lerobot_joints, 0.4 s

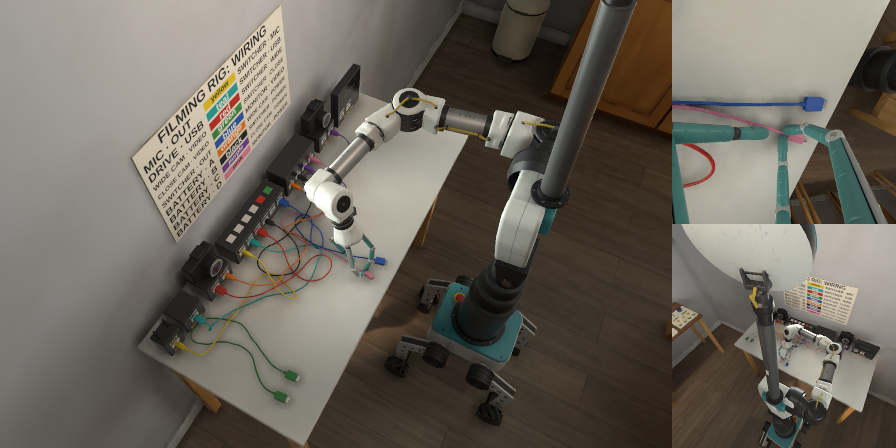R joints 96 -1 -100 76 -67 81 85, 393 211 11, -37 8 -93, -91 19 38, 15, tips 0 -29 167, 7 1 199, -7 1 199. Torso joints 247. Base. Camera 146 858 1367, 25 -47 -85, -88 -47 0
{"j1.pos": 96.2, "j2.pos": -1.3, "j3.pos": -100.0, "j4.pos": 75.5, "j5.pos": -66.7, "j6.pos": 81.4, "j7.pos": 85.1, "grip.pos": 9, "thumb_x.pos": 0.0, "thumb_y.pos": -28.7, "thumb_z.pos": 167.3, "index_x.pos": 6.6, "index_y.pos": 1.1, "index_z.pos": 199.0, "middle_x.pos": -6.5, "middle_y.pos": 1.3, "middle_z.pos": 199.1, "t1.pos": 246.9, "forward.pos": 0.0, "left.pos": 0.0, "turn_left.pos": 0.0}

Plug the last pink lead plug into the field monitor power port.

{"j1.pos": 97.7, "j2.pos": -0.7, "j3.pos": -99.0, "j4.pos": 76.3, "j5.pos": -66.2, "j6.pos": 83.1, "j7.pos": 83.3, "grip.pos": 17, "thumb_x.pos": 0.0, "thumb_y.pos": -28.7, "thumb_z.pos": 167.2, "index_x.pos": -17.2, "index_y.pos": -2.2, "index_z.pos": 190.0, "middle_x.pos": 16.3, "middle_y.pos": -3.0, "middle_z.pos": 190.1, "t1.pos": 246.9, "forward.pos": 0.0, "left.pos": -0.1, "turn_left.pos": 0.0}
